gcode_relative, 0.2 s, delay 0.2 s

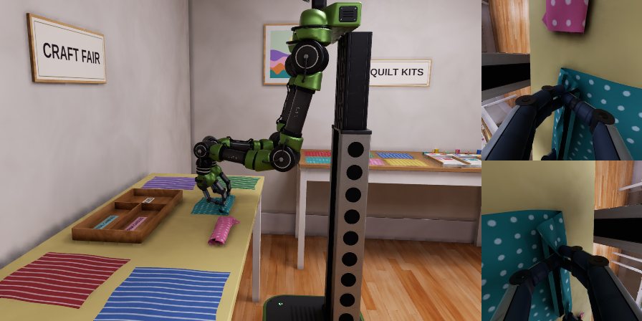R 417 -65 846, -57 0 -82, -82 3 57, 0, tips 0 -7 146, 12 4 147, -12 4 147. L 420 89 847, -57 -1 -82, 82 -2 -57, 0, tips 0 7 146, 12 -3 147, -12 -4 147. Base. Camera 229 1702 1326, 7 -98 -18, -100 -7 1

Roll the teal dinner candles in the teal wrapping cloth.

T1 G91 G1 X4.9 Y-0.2 Z1.3 A-0.1 B-1.9 C0.0 S0.0
T1 M100 (thumb) 0.0 -13.6 4.9
T1 M100 (index) 0.0 13.3 3.7
T1 M100 (middle) 0.0 13.2 3.7
T2 G91 G1 X4.9 Y-0.3 Z0.4 A0.3 B-2.0 C0.0 S0.0
T2 M100 (thumb) 0.0 13.4 4.4
T2 M100 (index) 0.0 -13.2 3.6
T2 M100 (middle) 0.0 -13.0 3.3
